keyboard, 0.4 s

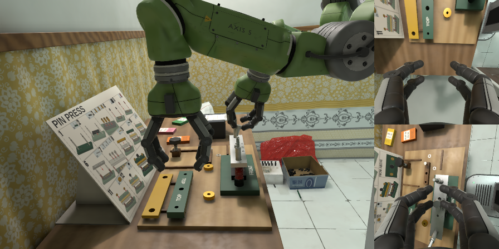R 129 256 786, -28 89 36, 96 29 1, 12, tips 18 -14 147, 18 14 147, -18 14 147, -18 -15 147. L -32 224 485, 0 100 0, 99 0 -12, 52, tips 18 34 147, 18 -34 147, -18 -34 146, -18 34 147. Base. Camera 420, -3 31 95, 100 9 0

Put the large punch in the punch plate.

R> f13 s1 x1 ring 0 1 0
